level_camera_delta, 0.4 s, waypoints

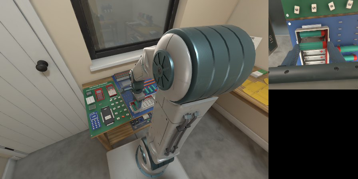R 16 529 387, 0 100 0, -43 0 90, 64. Base. Camera 586, 0 72 69, 100 0 0

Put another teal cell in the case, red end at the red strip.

R500514500500499500489 B500500500
